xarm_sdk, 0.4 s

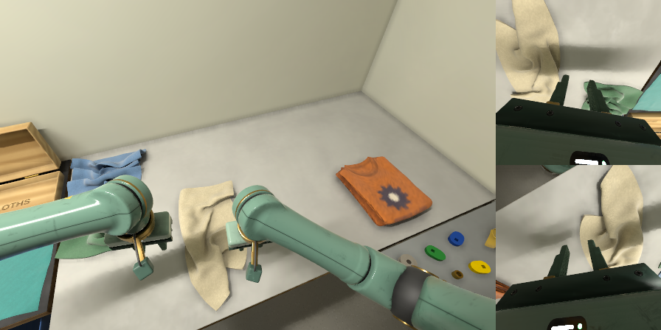R 350 -37 900, 15 4 -99, -10 99 3, 36. L 351 185 938, 10 8 -99, -10 99 7, 36. Base. Head -6 49. Camera 117 -8 1459, 66 -7 -75, -10 -100 0
right.set_servo_cartesian([349.6, -37.4, 900.2, 178.4, 9.1, -174.7])
right.set_gripper_position(278)
left.set_servo_cartesian([351.0, 185.1, 937.9, 176.0, 6.0, -174.7])
left.set_gripper_position(275)
base.move(0.0, 0.0, 0.0)
head.move(-5.7, 48.7)

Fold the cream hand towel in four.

right.set_servo_cartesian([345.1, -16.8, 871.7, 179.2, 6.3, -185.1])
left.set_servo_cartesian([297.0, 184.5, 918.1, 178.3, 5.0, -159.1])
base.move(0.2, 0.0, 0.0)
